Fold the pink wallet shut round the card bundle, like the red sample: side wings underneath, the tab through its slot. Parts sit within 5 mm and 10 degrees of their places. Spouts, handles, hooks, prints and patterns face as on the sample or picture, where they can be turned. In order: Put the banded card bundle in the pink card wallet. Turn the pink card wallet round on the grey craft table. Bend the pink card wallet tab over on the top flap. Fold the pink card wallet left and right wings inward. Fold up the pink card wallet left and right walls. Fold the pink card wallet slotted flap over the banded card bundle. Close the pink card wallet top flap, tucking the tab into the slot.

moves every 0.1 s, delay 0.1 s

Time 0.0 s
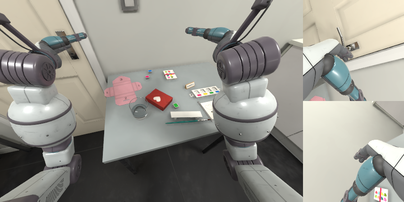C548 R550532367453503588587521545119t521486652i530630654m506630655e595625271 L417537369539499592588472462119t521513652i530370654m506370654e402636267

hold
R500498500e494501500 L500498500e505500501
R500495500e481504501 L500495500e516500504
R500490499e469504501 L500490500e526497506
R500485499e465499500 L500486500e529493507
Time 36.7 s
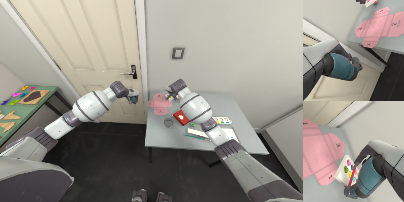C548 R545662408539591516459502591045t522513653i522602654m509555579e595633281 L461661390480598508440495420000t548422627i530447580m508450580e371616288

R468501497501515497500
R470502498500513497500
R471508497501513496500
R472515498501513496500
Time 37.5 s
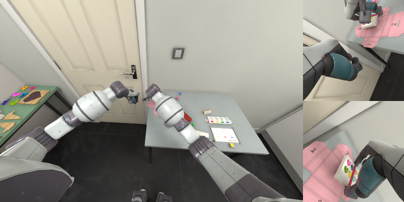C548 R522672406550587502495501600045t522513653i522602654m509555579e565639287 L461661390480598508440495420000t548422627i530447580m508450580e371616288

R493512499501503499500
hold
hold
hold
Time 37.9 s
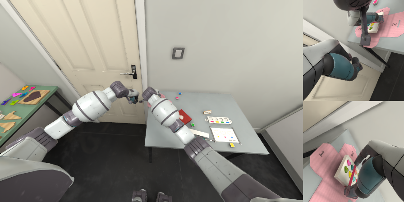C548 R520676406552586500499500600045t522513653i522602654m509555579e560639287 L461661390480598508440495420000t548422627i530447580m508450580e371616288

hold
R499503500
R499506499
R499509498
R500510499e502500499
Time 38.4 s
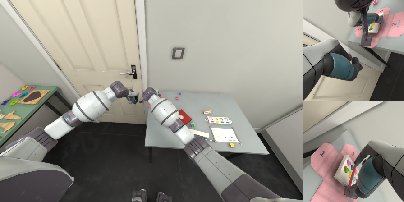C548 R519677405551586500499500600045t522513653i522602654m509555579e559640287 L461661390480598508440495420000t548422627i530447580m508450580e371616288

R500509500
R500507500
R499505500
R500504500t501510500i500491500m500501500
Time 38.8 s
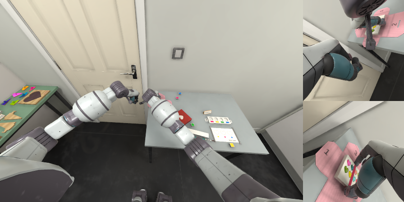C548 R519681405552586500499500600045t522513653i522602654m509555579e560640286 L461661391480598508440495420000t548422627i530447580m508450580e371616288

Rt501503500i500497500m500501500
Rt501500500i500501500m500499500
Rt502499500m500499500
Rt502499500i501501500
Rt502498500
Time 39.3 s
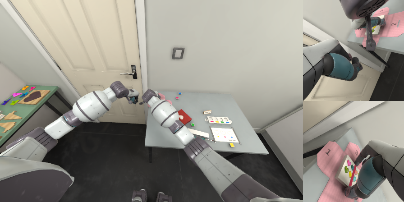C548 R519682405551586500499500600047t520511653i521603654m509555579e559640287 L461661391480598508440495420000t548422627i530447580m508450580e371616289

Rt502496500i501503500
Rt502492500i501508500m500500504
Rt502491500i500510500m500500507
Rt502491500i500510500m500499510
Ri500507500m500499509
Rt503495500m500500507
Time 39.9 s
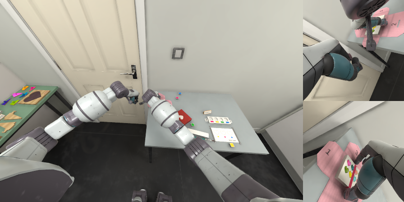C548 R519682405551586501499500600059t520504653i521612654m509554585e560640287 L461661391480598508440495420000t548422627i530447580m508450580e371616289

R500500500t503497500i500501500
R500490499t502500500
R500480499t501507501i500494501
R501473500500497503500t500512501i501489501m500500496
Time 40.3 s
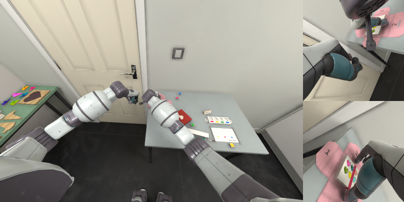C548 R519681405552586500499501600064t522500653i521615654m509554592e560640286 L461661390480598508440495420000t548422627i530447580m508450580e371616288

R502475500498494506500t500514501i501487501
R503478499496491510500t500499499i500501499m500500501
R504480500496490512500t499494499
R503484500497490511500i499507499e519498499
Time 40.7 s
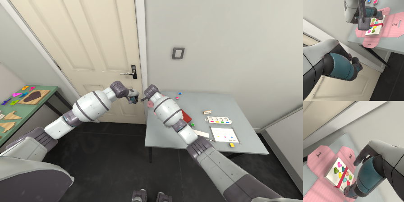C548 R519671405545589502491502600046t522512654i522604655m509554589e564639287 L461661391481598508440495420000t548422627i530447580m508450580e371616288

R502490500498492509500e522495502
R501495500e516495503
hold
R499500500
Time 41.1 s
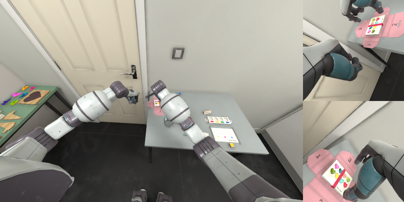C548 R520666405534594504480503598057t521505653i521611654m509554592e571638287 L461661390481598508440495420000t548422627i530447580m508450580e371616288

hold
hold
Rt506503501i500504500m500500502
Rt539524500i503519496m499499518
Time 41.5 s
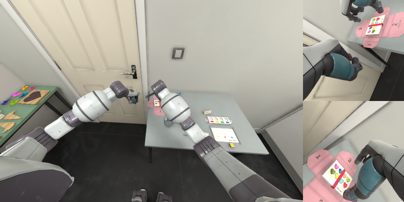C548 R520666405533594503481503598057t521505653i521611654m509554592e571638287 L461661390481598508440495420000t548422627i530447580m508450580e371616288

Rt566555484i507545483m497536555
Rt564583461i513555471m497600553
Rt524594444i510540476m499625518
Rt486576450i509518486m501596484
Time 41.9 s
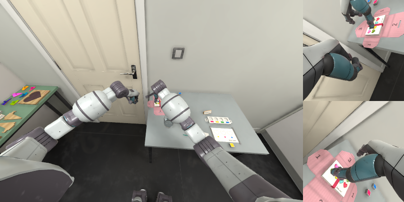C548 R520666405533594503481503598047t586553640i528653640m506587649e571638287 L461661390480598508440495420000t548422627i530447580m508450580e371616288

Rt482540472i505509491m501542477
Rt492509494i503497502m500509493
Rt500492509i499449522m500472517
Rt496478521i494393504m500402516
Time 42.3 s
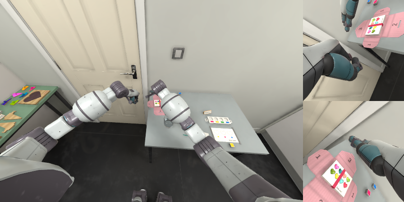C548 R520666405533594503481503598033t580624592i537673624m506683633e571638287 L461661390480598508440495420000t548422627i530447580m508450580e371616288

Rt482468527i493390454m501373468
Rt466466523i495433434m501403433
Rt474477513m501461437
Rt485488505
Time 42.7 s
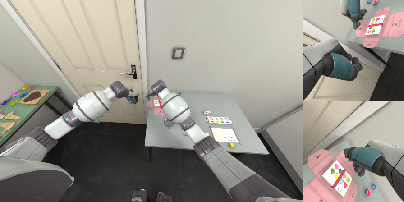C548 R520666405533594503481503598000t563594621i530552596m507554613e571638287 L461661390480598508440495420000t548422627i530447580m508450580e371616288

Rt496495502i500500496m500499491
Rt498497501m500501493
R506504502499497502500 L505504499500498500500
R516509507498491503500t499499499e520495500 L516509498500496499500
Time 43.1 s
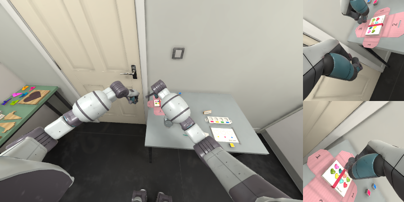C548 R520666405533594503481503598000t549581626i530552581m507549583e571638287 L461661390480598508440495420000t548422627i530447580m508450580e371616288

R527512512497486505500t498500499e534489502 L531512495500493498500
R533508516497483506500e539486504 L544508494501489497500
R535504518497482508500 L551503494501487496500
R535502518498481508500t498501500 L551502493501487496500
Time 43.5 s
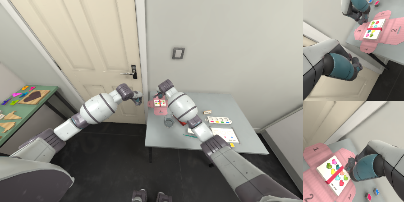C548 R528670409528596505465505593000t549579626i530552580m507550580e582634288 L471665389483598507448497415000t548422627i530447580m508450580e379622289

R533500517499482507500 L542508494501489497500
R530500515499483506500 L531522495501492498500
R526507513499486506500 L519537496500495499500
R521516512500488505500 L512544498500497499500
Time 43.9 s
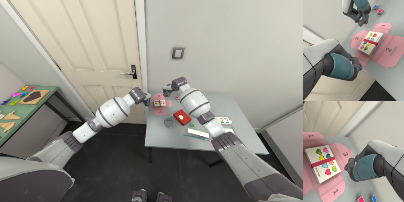C548 R540671416518598508443504582000t548579626i530552580m507550580e593628289 L488668386486599505461499408000t548422627i530447580m508450580e394632290

R516527509500491504500 L507539499
R512533507500493502500t498500500i500501499 L504529499
R508530505500496502500 L501517501501500500500e501502497
R502524502 L500511501
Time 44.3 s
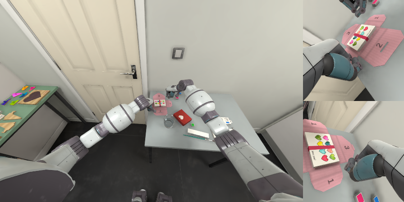C548 R547680419511599509432501573000t548579626i530552580m507550580e595626290 L492683386487599504464499407000t548422627i530447580m508450580e399637286

R500517500 L500507500
R499511499 Lt498498500
R500507499
Rt499502499i501499500
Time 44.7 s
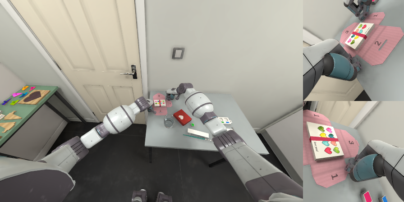C548 R547687420510599510431500572000t548579627i529553579m507550580e593627291 L492686386488599505464500407000t548421625i530447580m508450580e399637287

hold
Lt498499501
R500501501t498501500
Lt498499502
R500503501
R500504501i499500500
Rt497502500 Lt497500502
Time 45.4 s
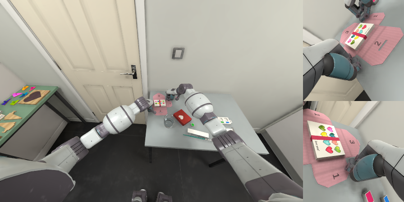C548 R547688420509599510431499572000t548579626i530553580m507550580e593628291 L492686386488599505464501407000t547420626i530447580m508450580e399638287

Li500500499
hold
R501504501500500499500
hold
R499503500i500501500 L501503503
R496502499 L505502507i499500500
R496501497500502499500 L505502510500502501500
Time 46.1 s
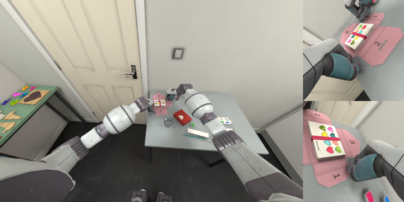C548 R547688420509599510431500572000t546580626i529554579m507550580e593628291 L493686387488599505464501407000t547421626i530446580m508450580e399638287

R498501495500505499500 L502502511500505501500
R502501493500508499500 L496502511500508501500t498500501
R504501490500511500500 L493502512499511501500
R506501488500514500500 L491503514499514501500
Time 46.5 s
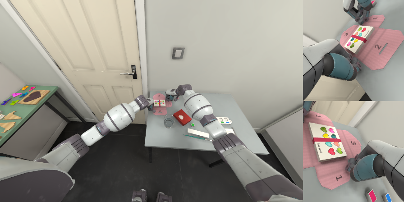C548 R546688417511599509436500577000t546580626i529554579m507550580e593630288 L493685390488599507457501410000t546421627i529446580m508450580e399636289

R506502486500516500500t498501500 L491503516499516501500
R504502486500516499500 L492503517500516500500t498499500
R502502485500516499500 L492503519500516500500
R502501484500517499500 L493503519499516500500
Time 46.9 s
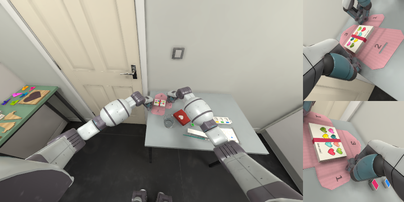C548 R549688412512599506454500589000t546580626i529554579m507550580e594635281 L491686397489599509439501421000t546420626i529446580m508450580e395630294

R501502484500517500500t498500500 L494502519499517500500i500499500
R500502485500516500500i500501500 L495502518499517500500
R499502485500516499500 L496502518500516500500
R498501484500514499500 L497502519500515500500i500500499
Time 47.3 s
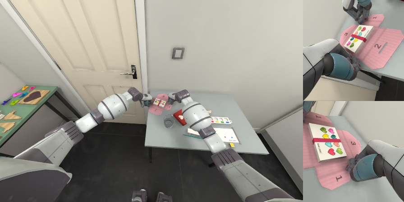C548 R549688405513599504475499597000t546580626i529555579m507550580e591640273 L489686404491599511422500437000t546420626i529445580m508450580e393623301

R498501483499511499500t499500500 L499502521500513500500
R498501485499506499500i500500499 L499502520500509500500
R498501488 L500502516500505500500
R498502491t500499500 L500502512t499499501
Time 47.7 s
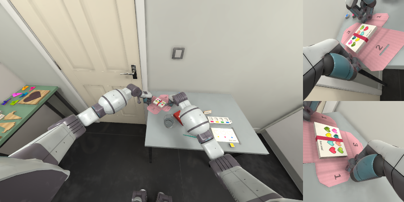C548 R548688399514599502488500599000t546579626i529556579m507550580e588645267 L489686411494599512413501450000t546420626i529444579m508450580e395619308

R498502493500500500500t501499500 L501502508
R499501495 L501502505
L500502503
Rt500500501
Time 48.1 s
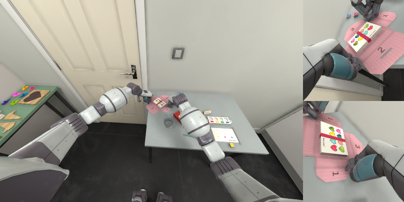C548 R548688396514599502488500599000t547579626i529555578m507550580e588646265 L489686414494599512413501451000t546420626i529444579m508450580e398618310

Rt500501500i501500500
hold
R499501500t499502500i500499500
R499495500 L500496500
R500489502t499502500i500499500 L500490500499499501500
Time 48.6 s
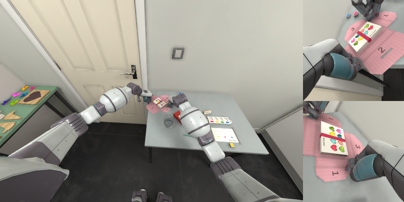C548 R548688396514599502488500599000t547579626i529555579m507550580e589646265 L489685414494599512413501451000t546420626i529444579m508450580e398618310

R505480508500496499500t499501500 L503485501498496500500t499500500
R510478515500491498500t500500499 L507484501497492499500t500501499e502495504
R515484520499488498500 L512489500495487498500t501502499i500501500e506500503
R516494521499487498500 L516492500494483498500t501501499e511503503
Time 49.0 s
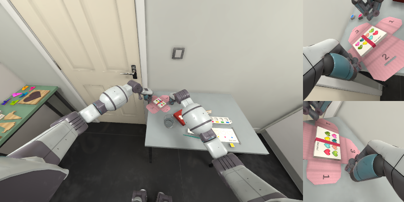C548 R550680400515599503481500598000t547579627i530555579m507550580e591643268 L491680415494599509417500445000t547421627i529445579m508450580e398617311

R515501522499487498500i500499500 L517498499494482498500
R515500524499486497500 L517498500494483498500
R516498524499486497500 L516500500494484499500
R515501522499487498500t499502500i501498500 L516502499494483500500t499499500
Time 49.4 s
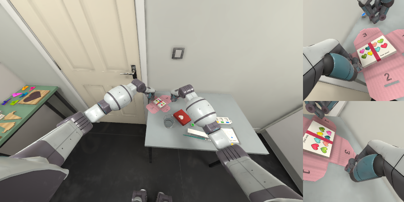C548 R556680409519598504463503593000t547578627i529554579m507550580e596636276 L497678414496600499432496426000t547422627i529445579m508450580e403619312

R513511520500488498500 L518502499494483500500
R512519519500489498500t499502499i500499501 L518500499493482500500i500501500
R507520512500493499500i500499501 L519500500493482501500t500499499
R502513505 L519499500493482502500
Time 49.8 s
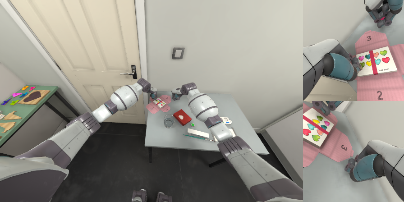C548 R562685417521598507448505585000t547578627i530553579m507550580e598630284 L505678413498599488452489413000t547422627i529446579m508450580e411621314

R499508500 L519499500493483502500i500501500
R499507499500500500500 L519499499493484502500t499498500i501502500
R499505499 L519499500494484503500
R499505500 L519499501494484503500
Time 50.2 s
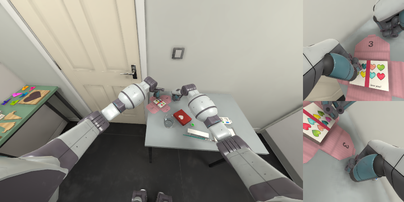C548 R562687418521598507447505585000t547579626i530553579m507550580e597630285 L512678413500598478474479406000t547422627i529447580m508450580e423622317

L519502501493484504500
L520504501493484504500
L518506502494486504500t499498498
Ri500500501 L514507502495489503500
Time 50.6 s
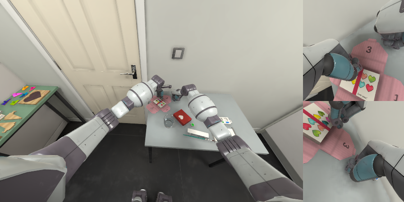C548 R562687418520598507447504585000t547579626i530553579m507550580e597630285 L520679413501595469497469405000t547422628i530447580m508450580e436621320

Rt499502500 L507510501497493502500
L503511501
L499511501
L499510500e498500500
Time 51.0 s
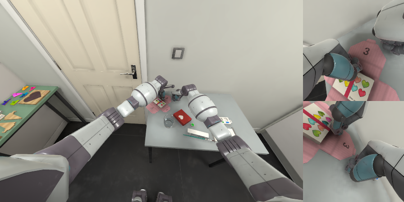C548 R562687418520598507447504585000t547579626i530553579m507550580e597630285 L523682413502594466506466406000t547422627i530447580m508450580e444620321

Rt499502501 L499509500
L499509500
Rt499503500i499500500 L499509499t499497499
hold
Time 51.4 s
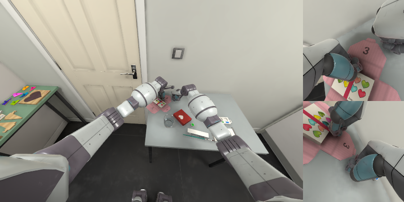C548 R562687419520598507447504585000t546579626i530553579m507550580e597630286 L523684414502594467505467406000t547422626i530447579m508450580e443620322

Lt499496499
Ri500500501
hold
R499503501i500501500 L499508500t498496499
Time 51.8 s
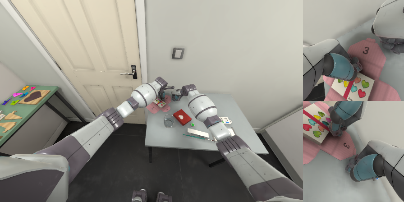C548 R562688418520598507447504585000t546580626i529554579m507550580e597630286 L523684413502595468505468405000t547421626i530447579m508450580e443621322

R496502501 L499506500m500500501
R494501501t500501500 L499505500t498495499
R494501502i500499501
R496500502
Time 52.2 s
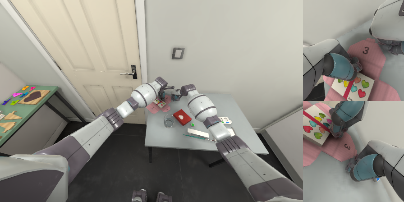C548 R560687418520598507447504585000t546580626i529556579m507550580e597630285 L523683413502595468505468406000t547421626i530447579m508450580e443621321

R497500501
R497500501i500500499
R497499501 Li500500501
R497497501t501502498 Li500500501
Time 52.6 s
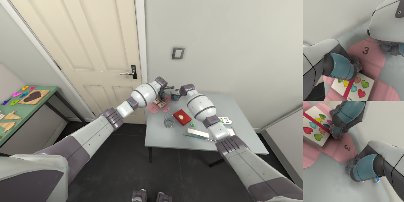C548 R559687418520598507448505585000t546579627i529555579m507550580e596630286 L523683413503595467505467406000t547421627i530447580m508450580e442621321

R497495500i500499501 Li499500500
R497494500t501503497 Lt499496498i500501500
R497493499 Li500501500
R497491499t500502498i499500500 Li500501500
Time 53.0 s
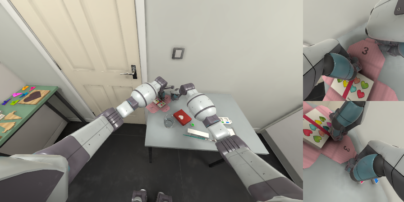C548 R558685418520598507448505585000t547579627i529555579m507550580e596630286 L523683413503594467505467406000t546420626i529446580m508450580e443621321

R497490498t500499499i500500499 Li500501500
R496490497 Li500501500
R495491495 Li500499500m500500499
R499494497500499501500 Li500499500
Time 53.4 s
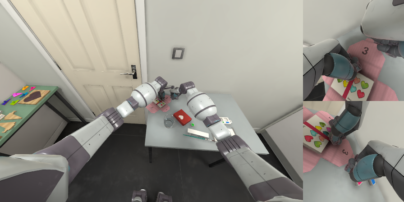C548 R557680417521598507448505585000t547578626i529555579m507550580e597630286 L523683413502594467505467406000t546420626i529446580m508450580e443620321

R508499501499497501500 Lt499497498
R515507510499493502500
R515516521499488503500t499501500
R509521529499484504500i500499500 Lm500500501
